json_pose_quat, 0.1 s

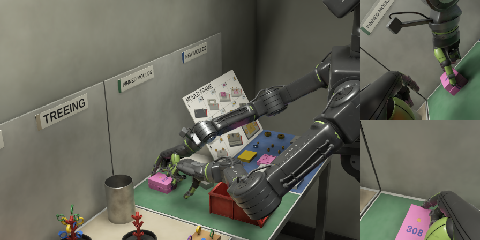R 631 -27 35, 18 50 -85, 93 -36 -1, 52, tips 16 3 125, 15 95 126, 7 45 62, -10 43 56, -22 42 51. L 546 78 80, 60 -4 -80, -73 40 -56, 52, tips 15 -1 124, 15 -92 125, 7 -43 74, -10 -40 66, -21 -39 60. Base. Camera 126 1388 847, 27 -89 -37, -96 -28 -4
{"right": {"position": [0.631, -0.027, 0.035], "rotation": [0.161, -0.793, -0.543, -0.225], "gripper": 0.052, "thumb": [0.016, 0.003, 0.125], "index": [0.015, 0.095, 0.126], "middle": [0.007, 0.045, 0.062], "ring": [-0.010, 0.043, 0.056], "little": [-0.022, 0.042, 0.051]}, "left": {"position": [0.546, 0.078, 0.080], "rotation": [0.254, -0.515, 0.797, -0.188], "gripper": 0.052, "thumb": [0.015, -0.001, 0.124], "index": [0.015, -0.092, 0.125], "middle": [0.007, -0.043, 0.074], "ring": [-0.010, -0.040, 0.066], "little": [-0.021, -0.039, 0.060]}, "base": [0.000, 0.000, 0.000]}

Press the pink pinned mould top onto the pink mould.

{"right": {"position": [0.631, -0.027, 0.041], "rotation": [0.159, -0.794, -0.542, -0.226], "gripper": 0.037, "thumb": [0.017, 0.044, 0.119], "index": [0.017, 0.057, 0.125], "ring": [-0.011, 0.043, 0.056], "little": [-0.021, 0.042, 0.051]}, "left": {"thumb": [0.015, 0.000, 0.124], "middle": [0.007, -0.044, 0.074], "ring": [-0.010, -0.040, 0.065], "little": [-0.021, -0.039, 0.059]}}
